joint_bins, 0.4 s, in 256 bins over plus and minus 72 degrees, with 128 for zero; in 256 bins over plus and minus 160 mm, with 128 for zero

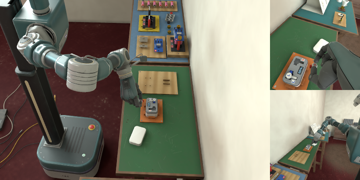R joints 110 38 -128 123 -118 92 3, 499 -181 80, 43 9 -90, 6 -100 -7, 4, tips 18 33 107, 19 59 108, 7 44 64, -10 42 58, -22 42 52. Torso joints 668. Base. Camera 580 -992 1049, -9 67 -74, 99 13 0

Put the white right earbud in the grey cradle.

123 154 135 126 106 95 63 0 128 128 128 128 128 128 128 128 128 128 128 128 128 128 128 129 128 128 128
